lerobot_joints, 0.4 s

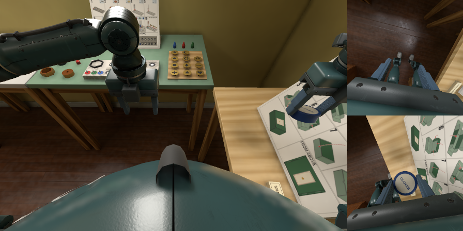R joints 96 80 -82 127 98 -99 52, 343 -324 245, 4 0 -100, -8 -100 0, 56. L joints 86 33 -80 116 90 -98 82, 381 91 204, 0 0 -100, -1 -100 0, 69. Torso joints 470. Base. Head 0 52. Camera 104 0 530, 62 0 -79, 0 -100 0
{"right_j1.pos": 96.0, "right_j2.pos": 79.6, "right_j3.pos": -82.0, "right_j4.pos": 126.9, "right_j5.pos": 97.6, "right_j6.pos": -99.0, "right_j7.pos": 52.3, "right_grip.pos": 51, "left_j1.pos": 85.7, "left_j2.pos": 33.2, "left_j3.pos": -79.9, "left_j4.pos": 115.5, "left_j5.pos": 90.0, "left_j6.pos": -98.5, "left_j7.pos": 81.6, "left_grip.pos": 63, "t1.pos": 469.7, "forward.pos": 0.0, "left.pos": 0.0, "turn_left.pos": 0.0, "pan.pos": -0.1, "tilt.pos": 52.0}

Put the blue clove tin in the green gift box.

{"right_j1.pos": 96.8, "right_j2.pos": 67.7, "right_j3.pos": -90.2, "right_j4.pos": 134.2, "right_j5.pos": 96.0, "right_j6.pos": -91.8, "right_j7.pos": 67.0, "right_grip.pos": 46, "left_j1.pos": 86.1, "left_j2.pos": 33.1, "left_j3.pos": -79.6, "left_j4.pos": 115.5, "left_j5.pos": 90.5, "left_j6.pos": -98.8, "left_j7.pos": 81.7, "left_grip.pos": 63, "t1.pos": 466.0, "forward.pos": -0.1, "left.pos": 0.1, "turn_left.pos": 0.0, "pan.pos": 0.0, "tilt.pos": 51.9}
